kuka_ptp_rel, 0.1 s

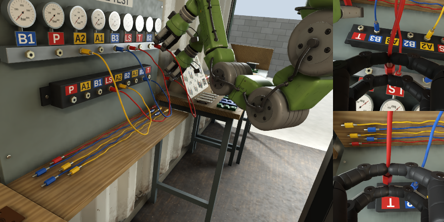R joints 5 -5 63 83 133 135 36, 589 -232 222, 56 0 -83, 0 100 0, 0, tips 19 -7 131, 18 7 131, -18 6 132, -18 -5 132. L joints -39 27 60 60 105 141 64, 585 -109 368, 64 -11 -76, -1 99 -14, 0, tips 19 8 131, 18 -7 131, -18 -6 131, -18 5 131. Torso joints 662. Base. Camera 176 708 452, 37 -86 -36, -90 -43 10

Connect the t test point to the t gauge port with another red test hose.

R: PTP_REL {A1 -0.02, A2 2.61, A3 -1.62, A4 -1.93, A5 1.18, A6 -1.40, A7 0.69}
R: SET_thumb({thumb_x 0.0, thumb_y 1.0, thumb_z -1.0})
R: SET_index({index_x 0.0, index_y -2.0, index_z -2.0})
R: SET_middle({middle_x 0.0, middle_y -1.0, middle_z -2.0})
R: SET_ring({ring_x 0.0, ring_y 1.0, ring_z -2.0})
L: PTP_REL {A1 0.69, A2 2.07, A3 -1.35, A4 -1.52, A5 0.94, A6 -0.06, A7 0.17}
